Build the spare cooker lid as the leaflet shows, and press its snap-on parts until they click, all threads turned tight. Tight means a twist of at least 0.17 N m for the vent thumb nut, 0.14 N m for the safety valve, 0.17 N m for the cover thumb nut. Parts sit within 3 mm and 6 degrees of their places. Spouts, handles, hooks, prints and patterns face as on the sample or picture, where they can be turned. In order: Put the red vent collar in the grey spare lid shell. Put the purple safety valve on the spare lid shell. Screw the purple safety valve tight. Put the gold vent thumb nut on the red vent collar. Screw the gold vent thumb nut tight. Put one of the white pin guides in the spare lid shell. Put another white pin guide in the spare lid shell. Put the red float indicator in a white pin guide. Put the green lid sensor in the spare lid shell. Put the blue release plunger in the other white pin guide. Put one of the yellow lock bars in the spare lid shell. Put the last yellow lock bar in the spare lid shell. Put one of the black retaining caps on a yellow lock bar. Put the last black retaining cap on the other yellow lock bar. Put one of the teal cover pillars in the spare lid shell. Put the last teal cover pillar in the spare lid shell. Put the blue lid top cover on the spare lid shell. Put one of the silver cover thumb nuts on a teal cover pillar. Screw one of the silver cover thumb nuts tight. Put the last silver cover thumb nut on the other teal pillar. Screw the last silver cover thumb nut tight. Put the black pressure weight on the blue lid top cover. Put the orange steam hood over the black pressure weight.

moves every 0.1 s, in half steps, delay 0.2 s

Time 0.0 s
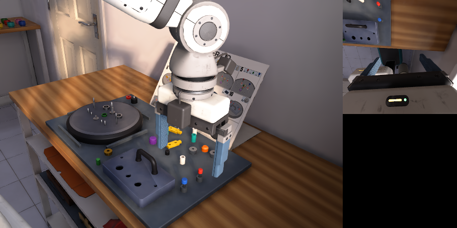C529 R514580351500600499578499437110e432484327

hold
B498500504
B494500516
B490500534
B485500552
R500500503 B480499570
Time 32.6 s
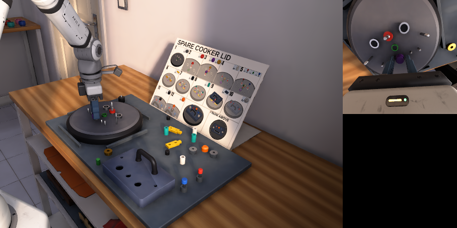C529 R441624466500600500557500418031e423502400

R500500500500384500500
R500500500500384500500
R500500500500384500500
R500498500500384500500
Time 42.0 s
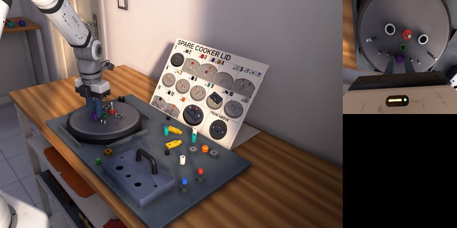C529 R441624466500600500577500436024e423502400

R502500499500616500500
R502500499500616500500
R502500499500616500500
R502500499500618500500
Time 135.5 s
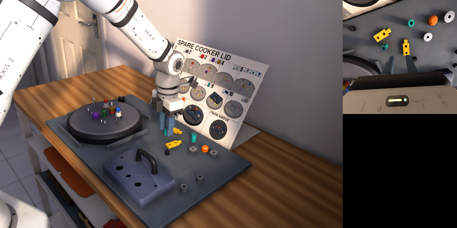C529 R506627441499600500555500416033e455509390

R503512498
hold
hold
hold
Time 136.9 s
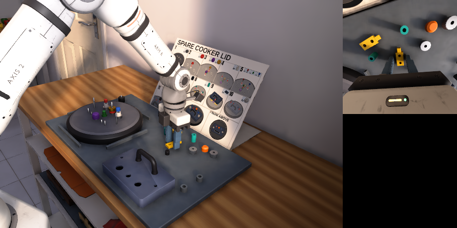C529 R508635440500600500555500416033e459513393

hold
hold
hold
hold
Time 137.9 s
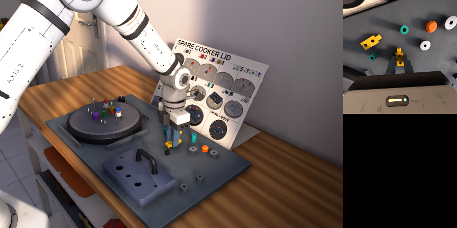C529 R508632440500600500555500417019e458511392

R421440535500454500500
R403448543500438500500
R393458548500426500500
R390466550500416503500
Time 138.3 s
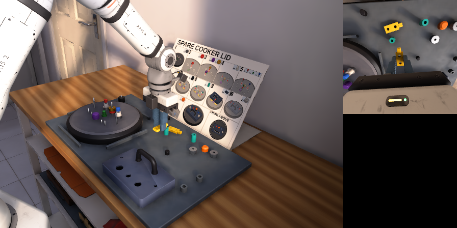C529 R492620448501600500579499439019e446504390

R393474551500412503500
R395480550501412502500
R390486550501414502500
R389490552500414500500
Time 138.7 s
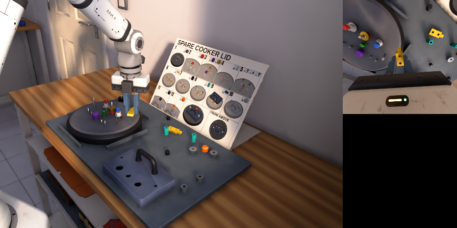C529 R469614459500600500600500499019e433500392

R390498550500420500500
R393506548501430502500
R409516541501450502500
R430524533501470502500
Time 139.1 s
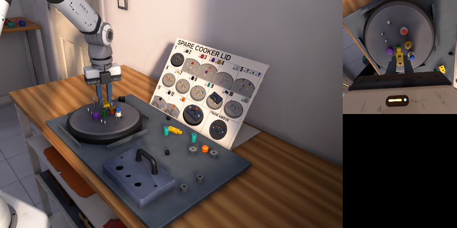C529 R444614470500600500583500556019e423500397

R458526521501486502500
R482522509
R494516502500500500500
R500510500
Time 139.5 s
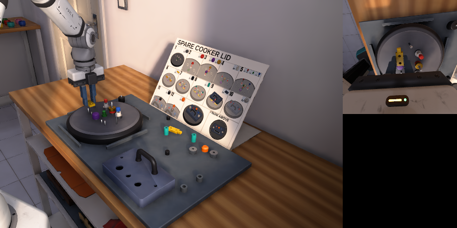C529 R434619475500600500574500567019e420503402

hold
R502502499
hold
hold
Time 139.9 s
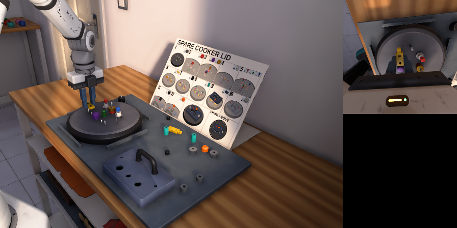C529 R434620475500600500574500567019e420504403

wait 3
R500508500
R500516500
R500524500
R499526498
R499522498
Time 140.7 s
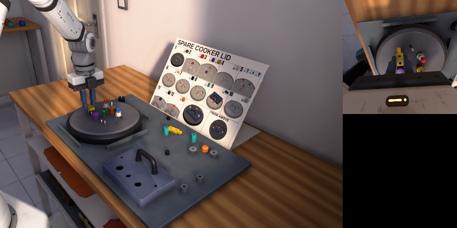C529 R434623475500600500574500567019e420505404

R500516500
R500510500
hold
hold
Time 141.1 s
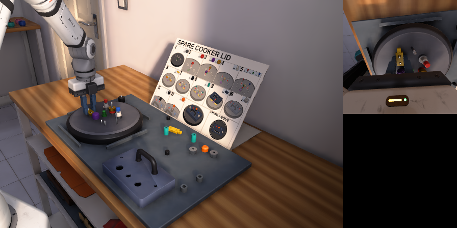C529 R434627475500600500574500567019e420506406

R500504500500500500510
R500504500500500500508
hold
hold
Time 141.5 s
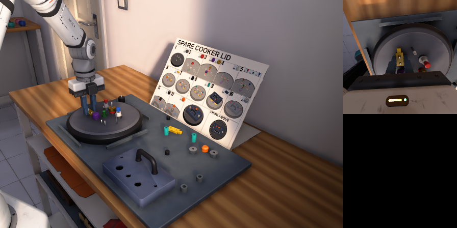C529 R434627475500600500574500567028e420506406

hold
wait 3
R500486500
R503470500500500500503
R518452497500498500503
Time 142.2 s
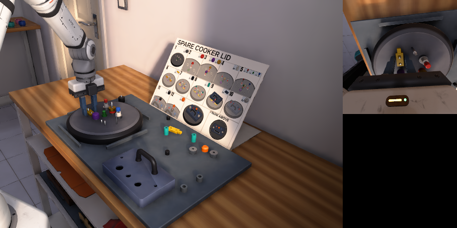C529 R434627475500600500574500567027e420506406

R537440492500498500503
R570446487500496500500
R601462481500492500500
R622480478500488500500
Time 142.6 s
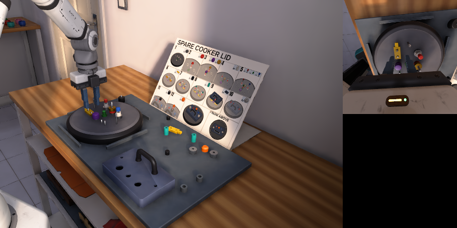C529 R439616474500600500573500568030e423502400

R626490478500488500500
R625500476500488500500
R625506476502486499500
R626514478500486497500
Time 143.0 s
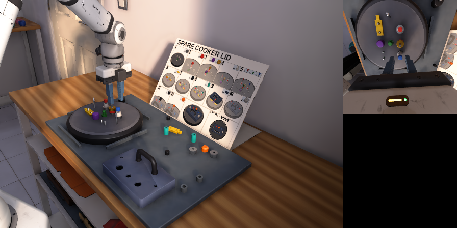C529 R466612469499600500568501574030e435504398

R624520479499488498500
R620528480499488498500
R613534480502490499500
R590538483502494499500
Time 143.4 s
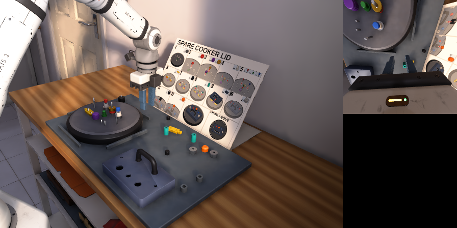C529 R493616464499600500560501580030e449511399

R566540488
R536536495
R513526498
R502512499
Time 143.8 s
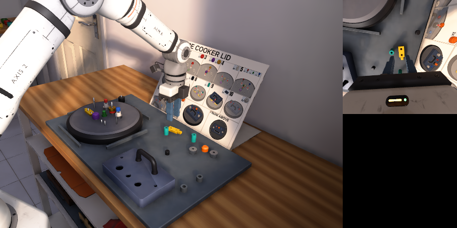C529 R511624461499600500557500583030e458518400

hold
hold
R500500500
hold
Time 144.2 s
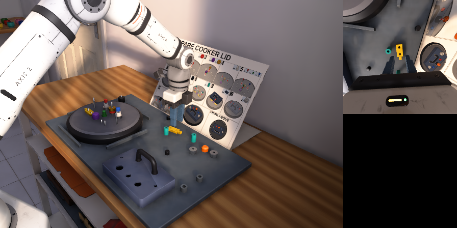C529 R512627460500600500557500582030e459519401

hold
R500510500
R500520500
R500532500
R500534500
R500528500
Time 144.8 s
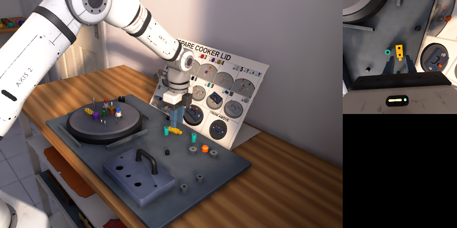C529 R512630461500600500557500582030e460521402

R500518500
hold
hold
R500498500500498500470
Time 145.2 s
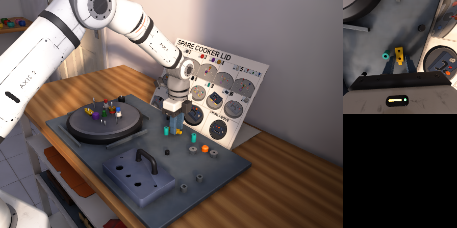C529 R512635461500600500557500582030e461523403

hold
hold
R499500498
hold
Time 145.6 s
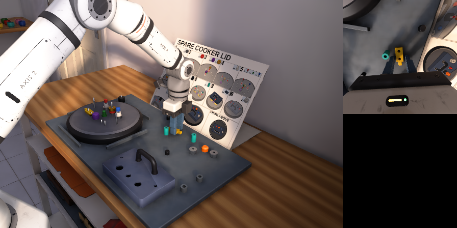C529 R512635461500600500556500583023e461523403

hold
R500500500
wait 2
R500488500
R497472500
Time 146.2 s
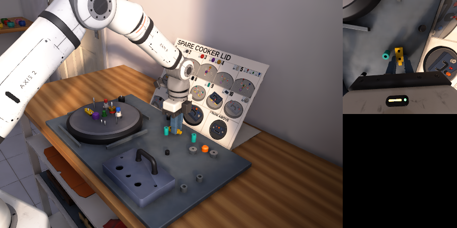C529 R512635461500600500556500583019e461523403

R483448498500502500500
R465432497500504500500
R438426494500506500500
R411432492500510500500
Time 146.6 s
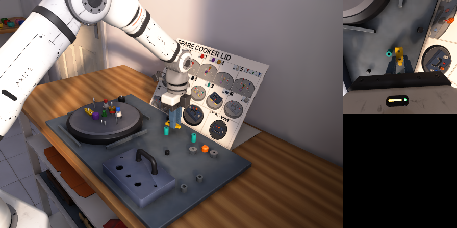C529 R508625460500600500557500582019e456517400

R393446488498514501500
R386460488498514501500
R382476489498516501500
R380486488498516501500
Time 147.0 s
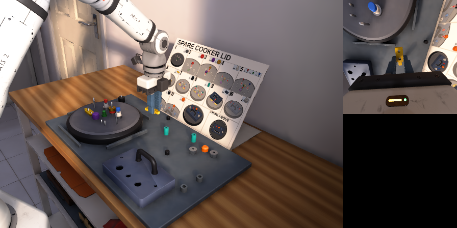C529 R486613458501600500564499577019e442504393

R383498488500514503500
R392510489501514502500
R411524492500510500500
R434532495498504501500
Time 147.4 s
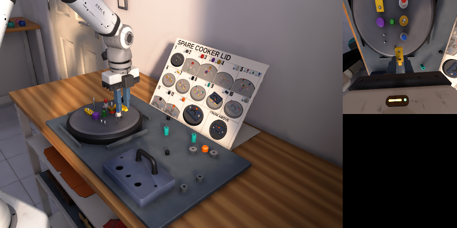C529 R461612456500600500573499569019e429497389

R462530496500502503500
R483524498
R496516498
R500510500
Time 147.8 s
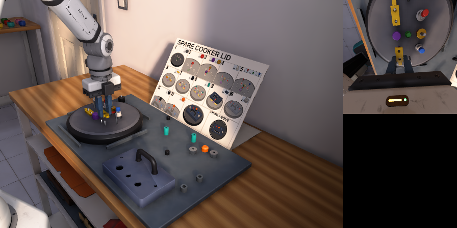C529 R451619455500600500574500567019e426497390

hold
hold
R500500500
hold
hold
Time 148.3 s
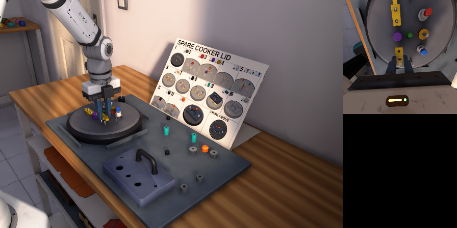C529 R451620455500600500574500567019e426498391

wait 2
R502508499
R503516500
R503522500
R500526500
R499524498
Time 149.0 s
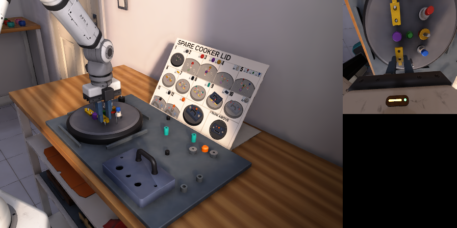C529 R452623455500600500574500567019e427499393

R500516500
R500508500
hold
hold
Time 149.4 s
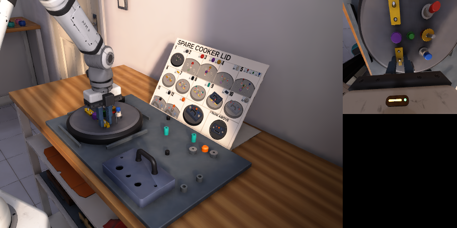C529 R452627455500600500574500567019e428500395

R500502500500498500510
R500502500500498500508
R500502500500500500500
hold
hold
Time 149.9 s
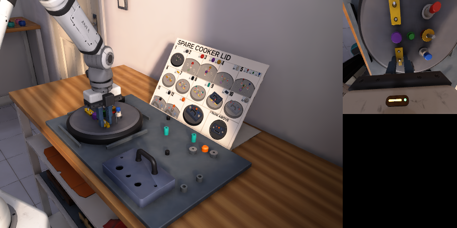C529 R452627455500600500574500568026e428500395

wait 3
R500486500
R502468499
R506442495
R517422490
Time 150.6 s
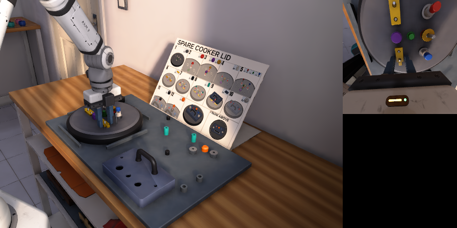C529 R452625455500600500574500567027e427499393

R545426476
R572446463500502500500
R597478452500504500500
R607506446500504500500
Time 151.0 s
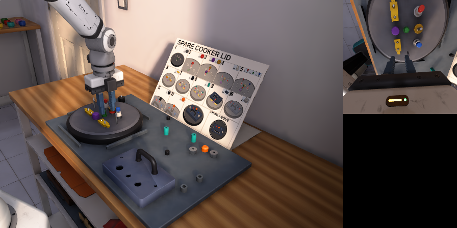C529 R459610451500600500574500567027e428494383

R612528446499504498500
R609542445499504498500
R603552447
R597556452499502498500
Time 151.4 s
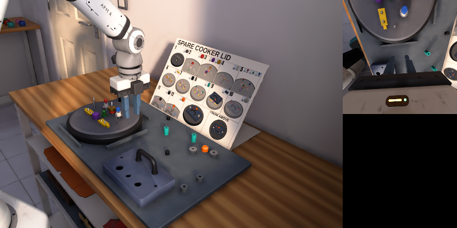C529 R482612440500600500576500565027e439496382

R581554461499502498500
R560548470
R536536481
R514526492
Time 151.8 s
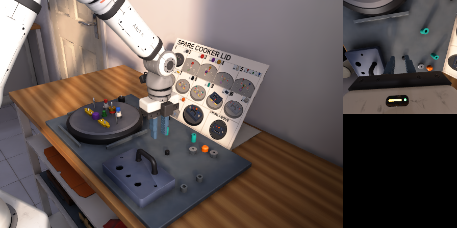C529 R501624430499600500577500564027e452503383

R503514498
hold
R500500500
hold
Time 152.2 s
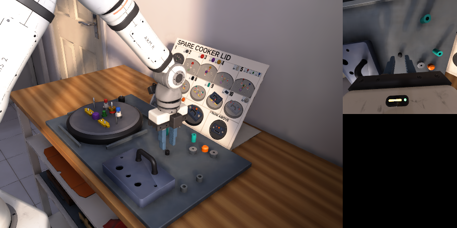C529 R504629428500600500577500564027e454505384

hold
hold
R500506500
R500516500500502500500
R500524500
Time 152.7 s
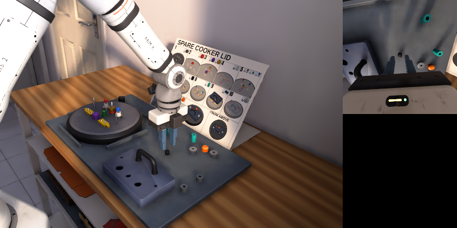C529 R504629428500600500577500564027e454505384

R500528500
R498522501
R500514500
hold
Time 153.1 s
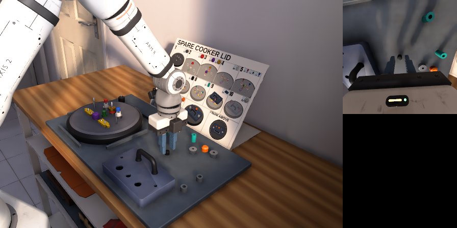C529 R504634428500600500577500563027e456507386

hold
R500500500500500500473
hold
hold
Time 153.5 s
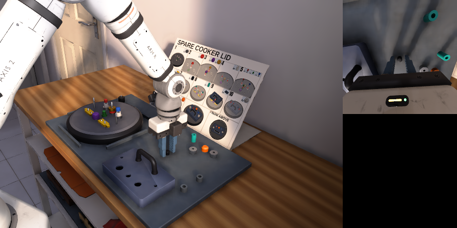C529 R504635428500600500577500563027e457508387

hold
hold
hold
hold
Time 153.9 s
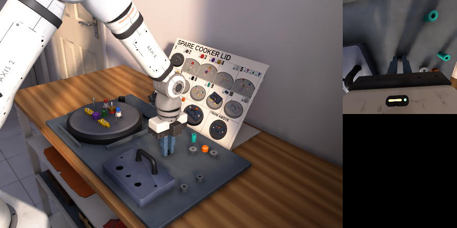C529 R504635428500600500577500563013e457508387

hold
R496486501
R488472504
R463460518
R437452533
R415448544
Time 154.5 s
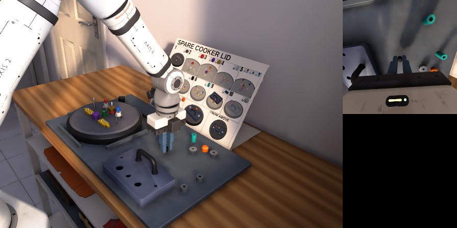C529 R501630430500600500577500563013e453505386

R399448549
R393452554501502502500
R391460555
R391470555
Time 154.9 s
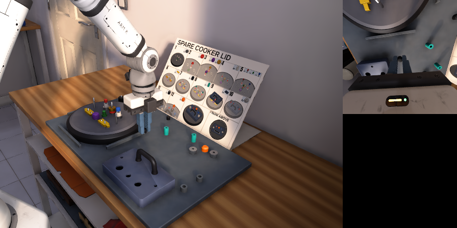C529 R480619441501600500578499563013e438498385

R393480554
R407496545
R427512535
R455522524500502503500
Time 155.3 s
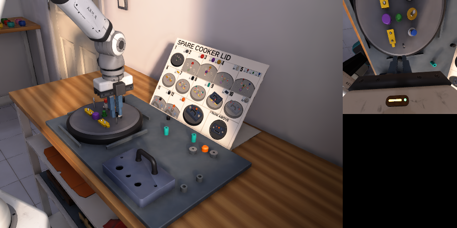C529 R458615452501600500578499563013e427496387

R478524511
R495518504
R500510500
R500504500
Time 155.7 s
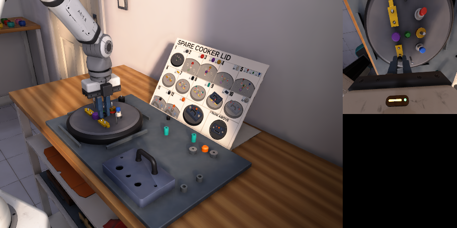C529 R451619455500600500579500562013e426497391

hold
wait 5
R502508499
R502518499
R500522500
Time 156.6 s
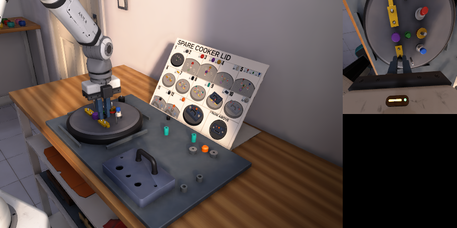C529 R451620455500600500579500562013e427498392

R500520500
R500520500
R500518500
R500520500
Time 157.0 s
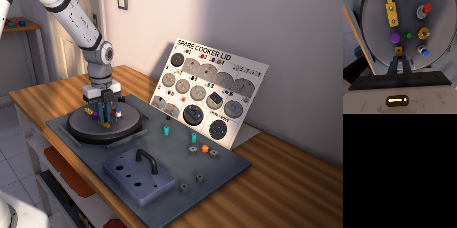C529 R451624455500600500579500562013e428499394

R500526500
hold
hold
R500520500
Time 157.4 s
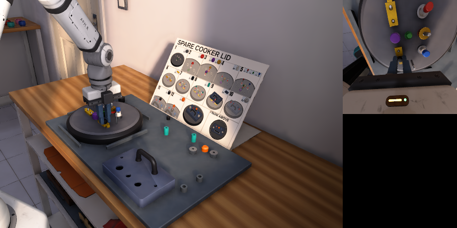C529 R451625455500600501579500562013e428500394

R500512500
R500504500
R500498500
hold
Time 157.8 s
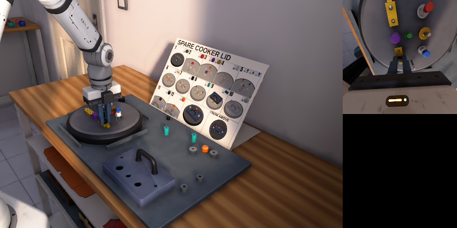C529 R451625455500600500579500562013e428500394

R500496500
hold
hold
R500496500500500500510
R500496500500500500508
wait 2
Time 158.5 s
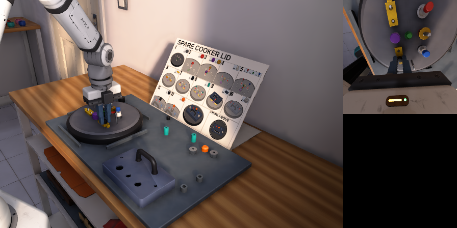C529 R451625455500600500579500562014e428499394

hold
hold
R499488498
R502472499500500500506
R512450506500504500500
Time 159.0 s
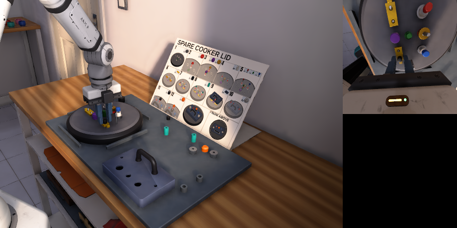C529 R451624455500600500579500562021e427499393

R529436516500514500500
R558444531500532500500
R587462545500552500500
R604488554498568501500
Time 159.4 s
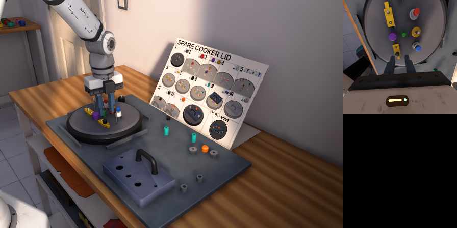C529 R456613458500600500583500556027e428497390

R608506556500578500500
R607522555500580500500
R605532553500576500500
R601544551499568498500
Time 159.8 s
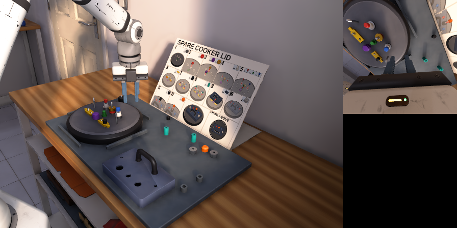C529 R478611469500600500600500506027e440507400

R592552549500556497500
R572554539502536499500
R549552525502518499500
R525540514502508499500
